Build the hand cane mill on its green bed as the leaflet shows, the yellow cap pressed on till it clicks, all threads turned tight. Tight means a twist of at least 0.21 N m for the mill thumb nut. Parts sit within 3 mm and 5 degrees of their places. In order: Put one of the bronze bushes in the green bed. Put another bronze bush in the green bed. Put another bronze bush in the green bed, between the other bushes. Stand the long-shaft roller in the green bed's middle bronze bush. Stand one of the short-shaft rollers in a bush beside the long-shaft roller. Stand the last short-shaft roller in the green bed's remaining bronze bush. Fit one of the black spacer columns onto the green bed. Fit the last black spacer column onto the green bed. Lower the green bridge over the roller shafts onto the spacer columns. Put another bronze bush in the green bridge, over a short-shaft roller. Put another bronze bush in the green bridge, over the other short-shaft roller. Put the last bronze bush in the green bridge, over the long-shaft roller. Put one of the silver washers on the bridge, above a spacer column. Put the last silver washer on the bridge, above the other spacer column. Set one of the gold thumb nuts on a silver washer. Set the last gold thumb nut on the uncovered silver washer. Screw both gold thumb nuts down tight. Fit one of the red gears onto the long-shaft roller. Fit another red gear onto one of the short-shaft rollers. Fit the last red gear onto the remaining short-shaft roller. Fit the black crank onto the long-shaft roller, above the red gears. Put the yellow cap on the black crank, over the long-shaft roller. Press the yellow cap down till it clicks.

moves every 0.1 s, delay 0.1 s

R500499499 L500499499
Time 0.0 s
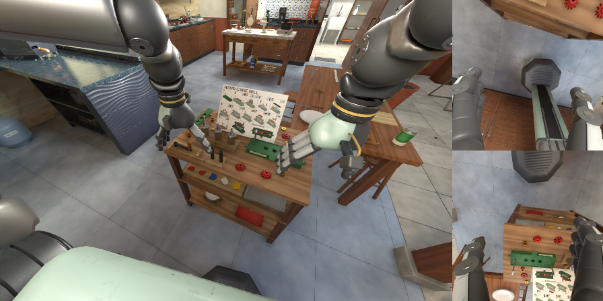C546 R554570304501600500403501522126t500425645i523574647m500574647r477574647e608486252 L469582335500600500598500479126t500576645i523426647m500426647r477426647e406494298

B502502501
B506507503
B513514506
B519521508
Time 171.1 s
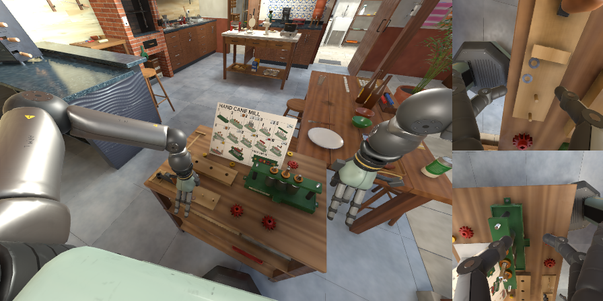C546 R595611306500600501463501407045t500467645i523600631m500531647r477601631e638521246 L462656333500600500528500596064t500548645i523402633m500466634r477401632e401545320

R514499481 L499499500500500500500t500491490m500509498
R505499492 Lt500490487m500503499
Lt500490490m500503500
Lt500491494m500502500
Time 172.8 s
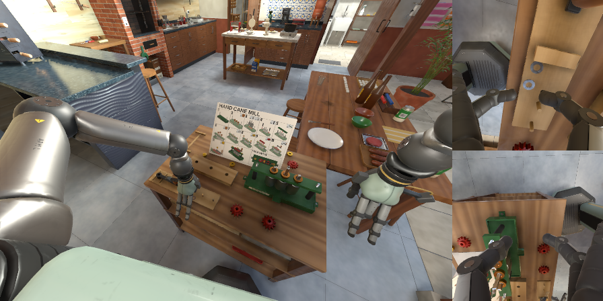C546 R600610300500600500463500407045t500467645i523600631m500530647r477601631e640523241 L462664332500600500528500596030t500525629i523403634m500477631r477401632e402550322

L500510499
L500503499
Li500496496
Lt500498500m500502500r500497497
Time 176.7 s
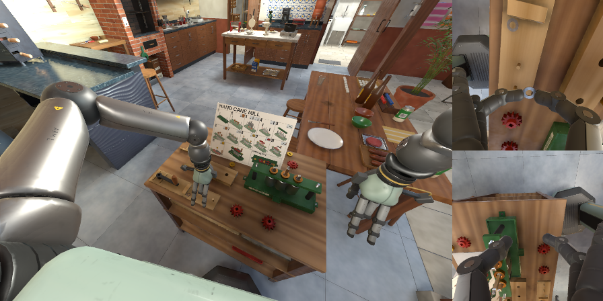C546 R599611300500600500463500407045t500467645i523600631m500530647r477601631e640524241 L483648340500600500531500595013t500518629i523408638m500488631r477419643e421541329

L544477514
L543478513501502500500
L543479514e542487502
L543478514500502499500
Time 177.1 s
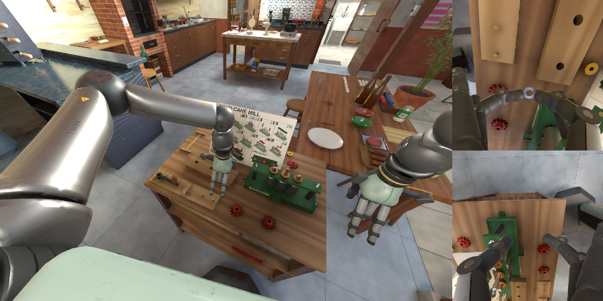C546 R599611300500600500463500407045t500467645i523600631m500531647r477601631e640524241 L503639347500600501534500594013t500518629i523408638m500488631r477419643e440536332

L543478514
L543479514500501500500
L543481513500502500500e549490492
L542484513e550488488
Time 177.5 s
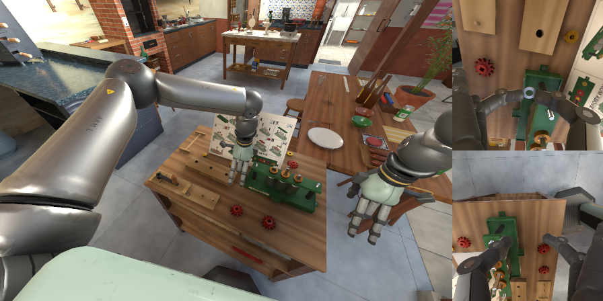C546 R599610300500600500463500407045t500467645i523600631m500531647r477601631e640523241 L523629354500600500535500594013t500518629i523408638m500488631r477419643e459531329

L534491511502501500500e542493488
L523498508503501499500
L510500504
hold
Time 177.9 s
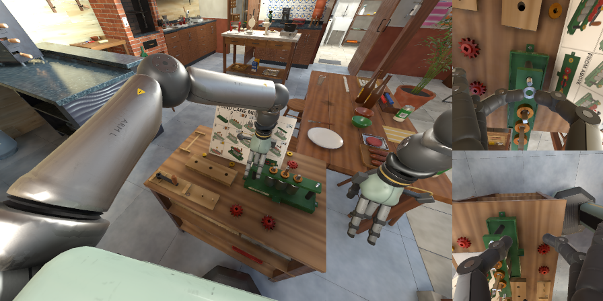C546 R599611300500600500463500407045t500467645i523600631m500530647r477601631e639523241 L536626358501600502537498593013t500518629i523408638m500488631r477419643e471530326

L498499499
hold
hold
hold
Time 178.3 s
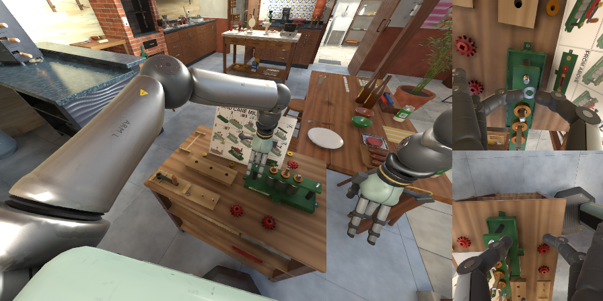C546 R599610300500600500463500407045t500467645i523600631m500531647r477601631e640523241 L537626358501600502537497593013t500518629i523408638m500488631r477419643e472530326

hold
hold
hold
L495505498
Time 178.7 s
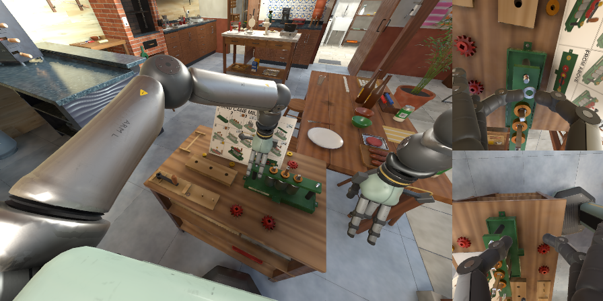C546 R599611300500600500463500407045t500467645i523600631m500530647r477601631e640523241 L537626358501600502537497593013t500518629i523408638m500488631r477419643e472530326

L493511497
L494512497
L497509498500500500500
L498508499
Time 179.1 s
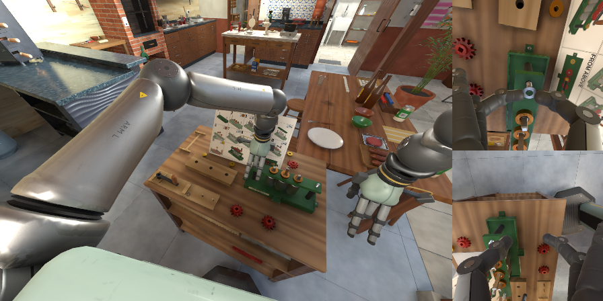C546 R599611300500600500463500407045t500467645i523600631m500531647r477601631e640523241 L535631358501600502537498593013t500518629i523408638m500488631r477419643e470533327

L499507499
L499504499
hold
hold
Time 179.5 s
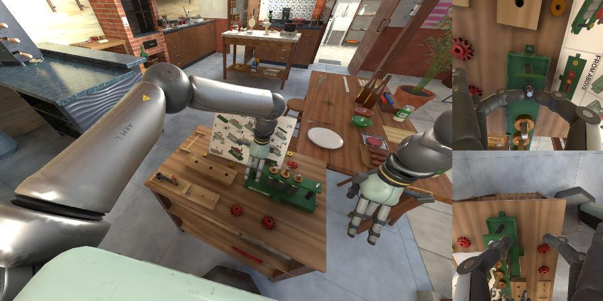C546 R599611300500600500463500407045t500467645i523600631m500530647r477601631e639523241 L535633358501600502537498593012t500518629i523408638m500488631r477419643e470534327

hold
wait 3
L498499499
hold
hold
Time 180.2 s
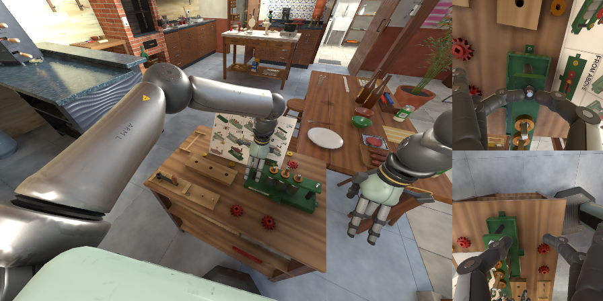C546 R599611300500600500463500407045t500467645i523600631m500531647r477601631e639523241 L535633358501600502537498593012t500518629i523408638m500488631r477419643e470534327

L498502499
L498505499
L498507499
L498506499
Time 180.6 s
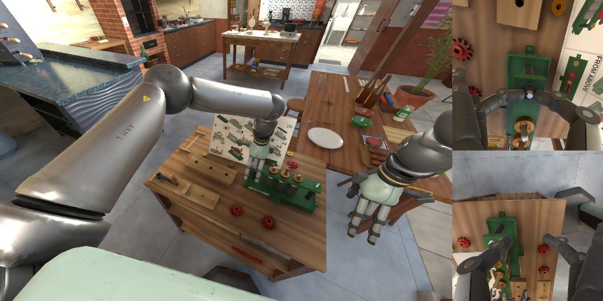C546 R599611300500600500463500407045t500467645i523600631m500531647r477601631e639523241 L535634358501600502537498593012t500518629i523408638m500488631r477419643e470535328

L498504499
hold
hold
hold
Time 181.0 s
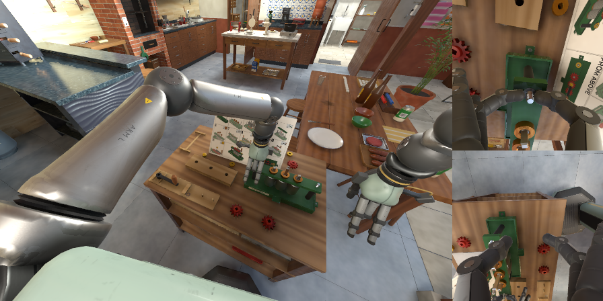C546 R599611300500600500463500407045t500467645i523600631m500531647r477601631e639523241 L534636358501600502537498593012t500518629i523408638m500488631r477419643e470536328

Lt500498499m500503498
Lt500500499m500501500
Lt500501500m500499500
Lt500501500
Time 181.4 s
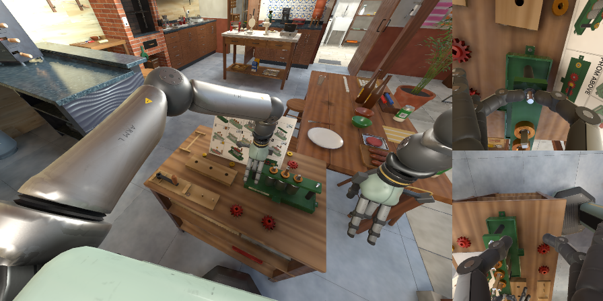C546 R599611300500600500463500407045t500467645i523600631m500531647r477601631e640523241 L534636358501600502537498593013t500519629i523408638m500488631r477419643e470536328

Lt500502500m500498500
Lt500503500i500496497m500494500r500492496
Lt500503500i500493495m500493500r500486492
Lt500501500m500495500r500485491
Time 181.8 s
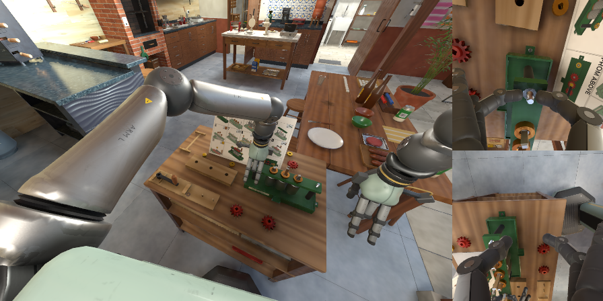C546 R599611300500600500463500407045t500467645i523600631m500531647r477601631e640523241 L534636358501600502537498593020t500521629i523405636m500483631r477412639e470536328

Li500495496r500488491
Lr500492494
L498490499t500502500i500496497m500498500r500495496
L496475499t500504500i500496496m500496500
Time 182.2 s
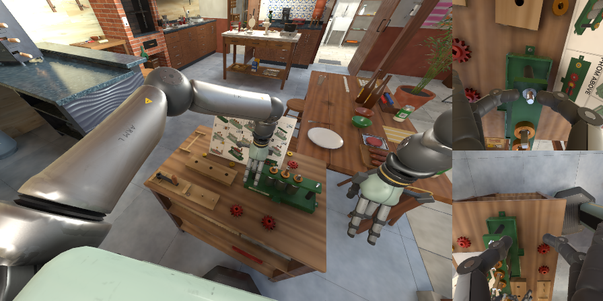C546 R599611300500600500463500407045t500467645i523600631m500531647r477601631e640523241 L534635358501600502537498593023t500521629i523401632m500481631r477398630e470535328

L484473496499501500500r500499499
L464486490498502501500i500496496
L450500487498503501500t500501500i500496496
L447510487499503500500i500496496r500498498
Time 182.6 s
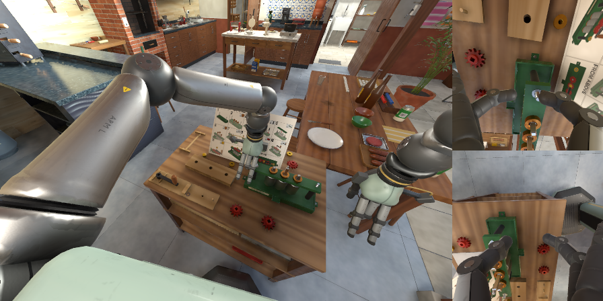C546 R599611300500600500463500407045t500467645i523600631m500531647r477601631e639523241 L521629354500600500540500592029t500525629i523401632m500477631r477399631e456530330

L449515487500503500500
L449517486500503500500e456503501
L451517487500503500500
L451516487500502500500i500496496
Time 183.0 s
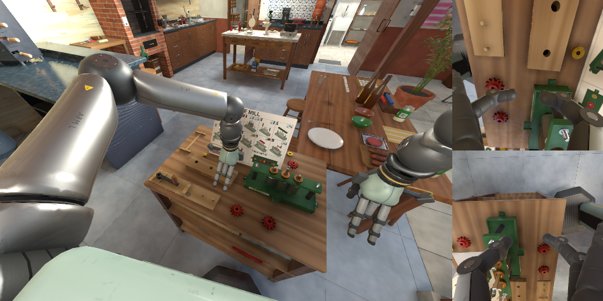C546 R599611300500600500463500407045t500467645i523600631m500531647r477601631e640524241 L500636349500600500544499590030t500525629i523402633m500477631r477399631e436531330

L449517487500502500500
L449517487500503500500
L449518487500503500500i500496496e460507489
L450518487500503501500
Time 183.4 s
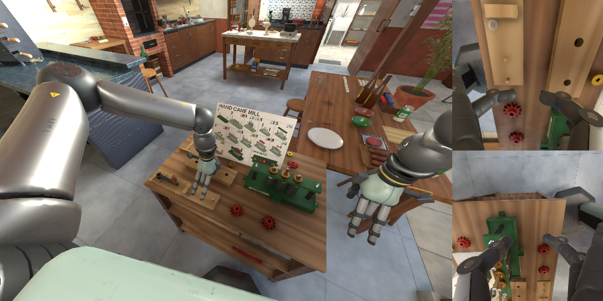C546 R599611300500600500463500407045t500467645i523600631m500530647r477601631e640524241 L481643344500600500547500588030t500525629i523402633m500477631r477399631e421534328

L452516487500503500500e457515484
L451516487500503500500i500496496e453522480
L457518489e461526481
L470519493500501501500e475523487
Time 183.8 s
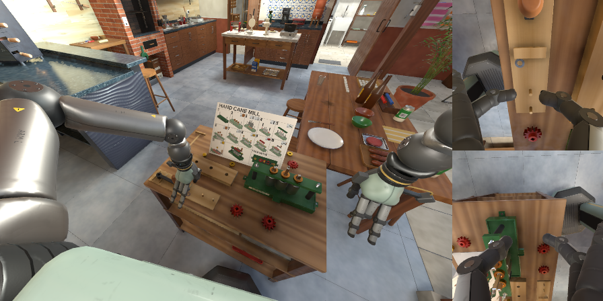C546 R600610300500600500463500407045t500467645i523600631m500531647r477601631e640524241 L458652337500600500551500586030t500525629i523402633m500477631r477399631e397543318

L483515496e489514494
Li500496496
L500500499
hold
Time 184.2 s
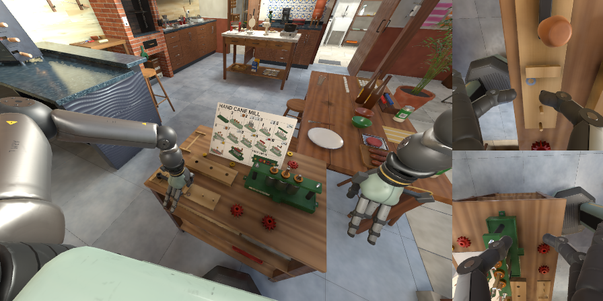C546 R600610300500600500463500407045t500467645i523600631m500531647r477601631e640523241 L454656336499600500551500586030t500525629i523402633m500477631r477399631e394546316

hold
Li500496496
hold
L501499500
hold
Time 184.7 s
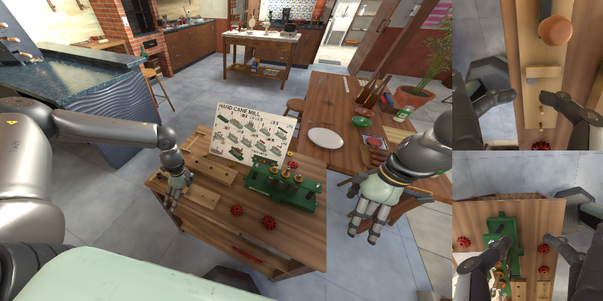C546 R600610300500600500463500407045t500467645i523600631m500531647r477601631e640523241 L454656336499600500551500586030t500525629i523403634m500477631r477399631e394546316

hold
Li500496497
hold
L500502499
L502514499500501499500i500496496
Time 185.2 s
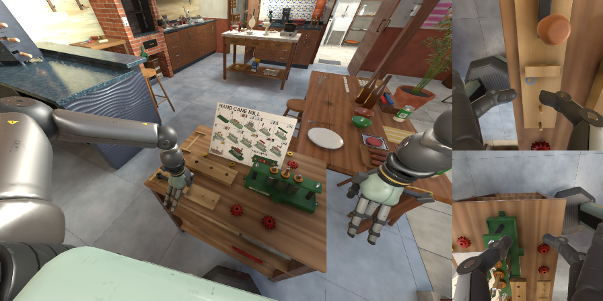C546 R600610300500600500463500407045t500467645i523600631m500531647r477601631e640523241 L454656337499600500551500586030t500525629i523401632m500477631r477399631e394546317

L504525500
L503527500501500499500i500496497
L501520499i500497498
L499511498i500497497
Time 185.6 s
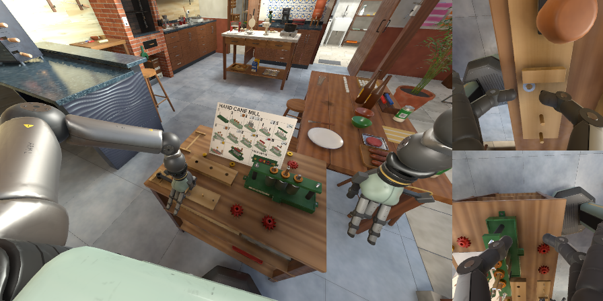C546 R600610300500600500463500407045t500467645i523600631m500530647r477601631e640523241 L455664337500600500552500585030t500525629i523400632m500477631r477399631e396551318

hold
Li500498498
Lt500498500i500498498m500502500r500498498
Lt500495500m500505500
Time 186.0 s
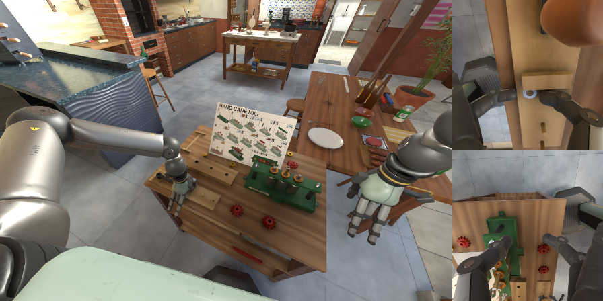C546 R600610300500600500463500407045t500467645i523600631m500531647r477601631e640524241 L455667337501600501552499586030t500525629i523400631m500477631r477399631e397553318

Lm500505500
Lt500496500m500501500r500498498
L500499500t500497500
Lt500497500
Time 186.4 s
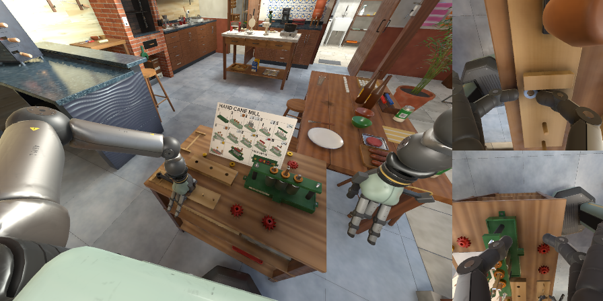C546 R600610300500600500463500407045t500467645i523600631m500531647r477601631e640523241 L455667337501600501552499586022t500520629i523400632m500480631r477400631e397553318

Lt500497500
Lt500497500
Lt500497500
Lt500497500
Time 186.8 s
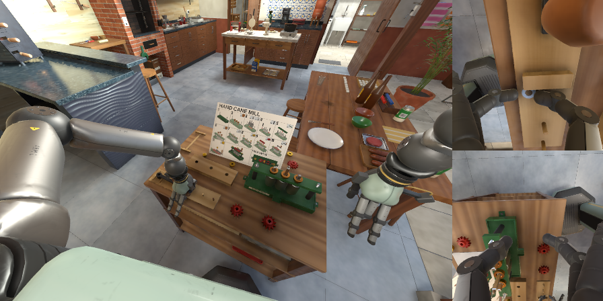C546 R600610300500600500463500407045t500467645i523600631m500531647r477601631e640523241 L455667337501600501552499586020t500517629i523400632m500480631r477400632e397553318

Lt500497500
Lt500497500
Lt500497500
Lt500497500
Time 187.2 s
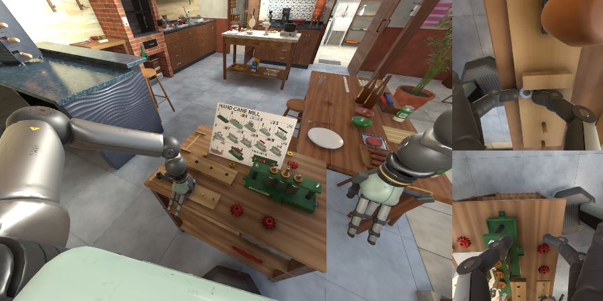C546 R600610300500600500463500407045t500467645i523600631m500530647r477601631e640523241 L455667337501600501552499586017t500514629i523400632m500480631r477400632e397553318

hold
Lt500497500
hold
Lt500497500
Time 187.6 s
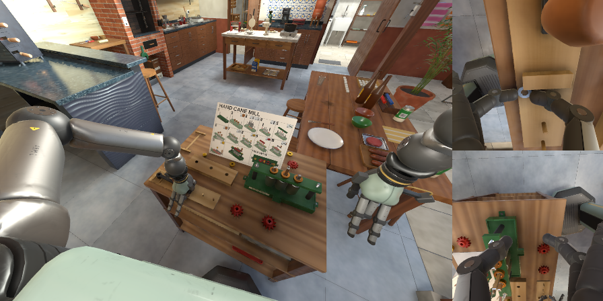C546 R600610300500600500463500407045t500467645i523600631m500531647r477601631e640523241 L455667337501600501552499586014t500511629i523400632m500480631r477400632e397553318

Lt500497500
hold
Lt500501499m500504499r500498498
Lt500500498i500501500m500507497r500501501
Li500504503r500504503
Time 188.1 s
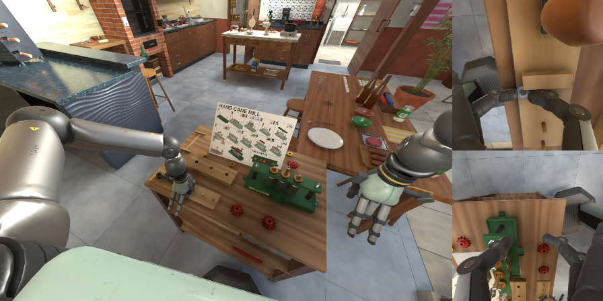C546 R600610300500600500463500407045t500467645i523600631m500531647r477601631e640523241 L455667337501600501552499586012t500510629i523400632m500480631r477400632e397553318

Lt500498498i500505504r500505504
Li500503502m500505498r500505504
Li500501501r500506504
hold
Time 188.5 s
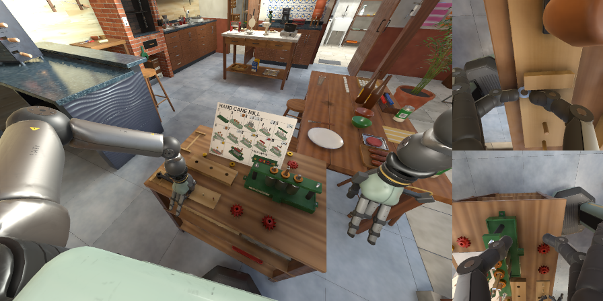C546 R600610300500600500463500407045t500467645i523600631m500531647r477601631e640523241 L455667337501600501552499586012t500511629i523408638m500481631r477405636e397553318

hold
L500496499i500499499r500504503
L500493499r500505503
L499491499
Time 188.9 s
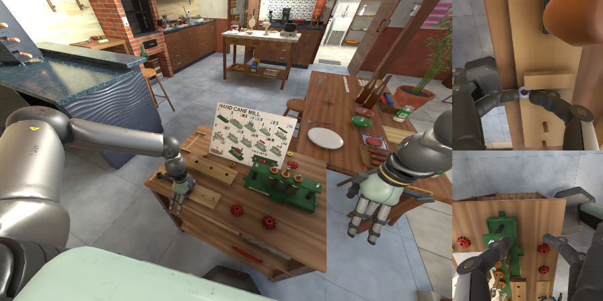C546 R600610300500600500463500407045t500467645i523600631m500530647r477601631e640523241 L455666337501600501552499585012t500511629i523409638m500481631r477411640e396552318

L499490499i500503502r500501500
L498484500500499500500i500504502r500501500
L495476500500496500500r500502501e494486495
L488466502499488500500i500503502r500504502e488482490
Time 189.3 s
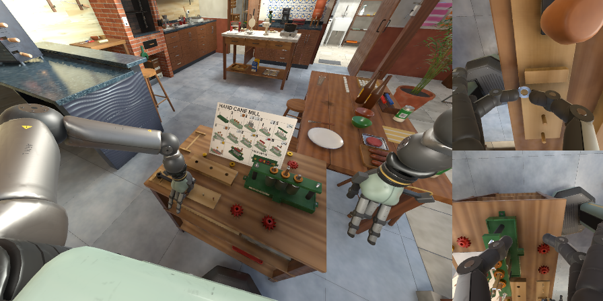C546 R600610300500600500463500407045t500467645i523600631m500530647r477601631e640523241 L455660337501600501551499586012t500511629i523412640m500481631r477415641e394548316

L482459504499480500500i500504502e482482484
L478455505500476500500
L477456505500476500500
L477455506499475500500i500502501
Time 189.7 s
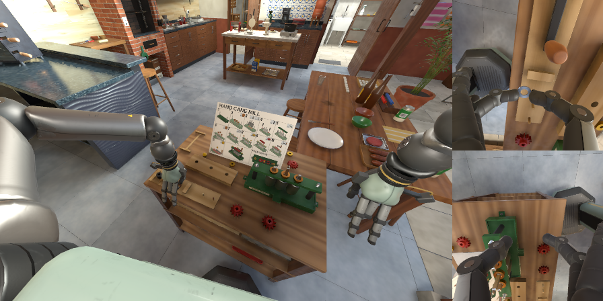C546 R600610300500600500463500407045t500467645i523600631m500531647r477601631e640523241 L448645338501600501527499596012t500511629i523416642m500481631r477418643e387542310

L477456505499474501500e487483483
L477457505499474501500e489478483
L478458505499474500500e491477483
L481465504500479500500e495483487
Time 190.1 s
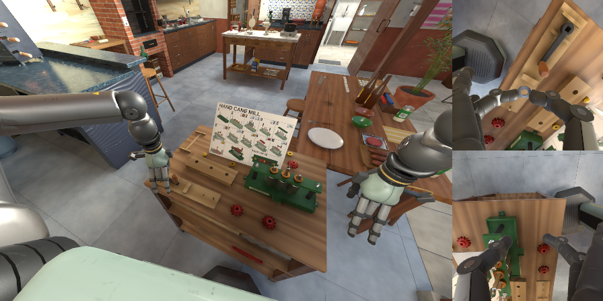C546 R600610300500600500463500407045t500467645i523600631m500530647r477601631e640523241 L437624342501600500484500599012t500511629i523418643m500481631r477418643e379533299

L486474503500485501500e496488491
L493487501499492501500e500493498
Le502497502
L500499499500500500500
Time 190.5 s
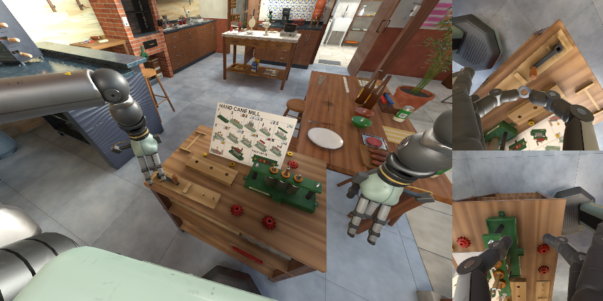C546 R600610300500600500463500407045t500467645i523600631m500531647r477601631e640523241 L432615343501600500465500594012t500511629i523418643m500481631r477418643e378530297

hold
hold
hold
B500499495
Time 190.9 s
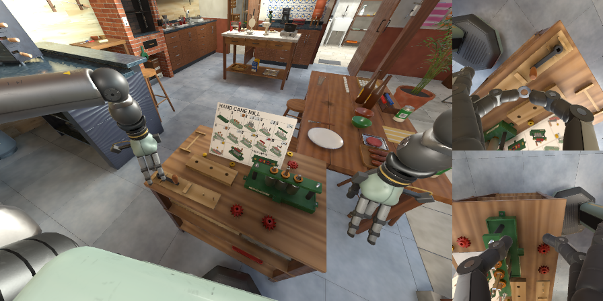C546 R600610300500600500463500407045t500467645i523600631m500531647r477601631e640523241 L432615343501600500465500594012t500511629i523418643m500481631r477418643e377531296

B501498487
B501497477
B501495468
B502494460
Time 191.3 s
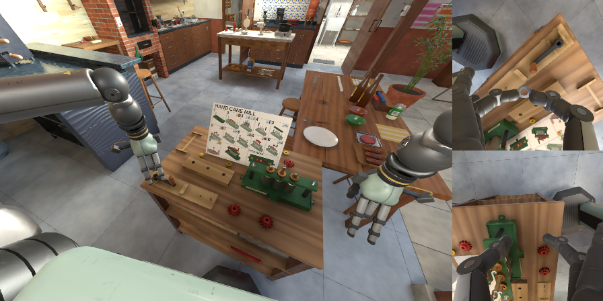C546 R600610300500600500463500407045t500467645i523600631m500531647r477601631e641523239 L432615343501600500465500594012t500511629i523418643m500481631r477418643e379531298

B502493453
L501499499 B502491444
B502490437
B503490431
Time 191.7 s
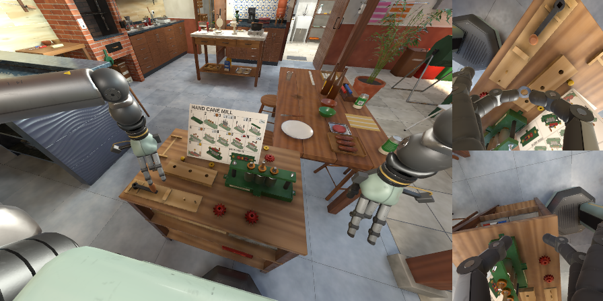C546 R600610300500600500463500407045t500467645i523600631m500530647r477601631e642523237 L433615343501600500465500594012t500511629i523418643m500481631r477418643e381531299

B503489429
B503488424
B502488420
B502488419
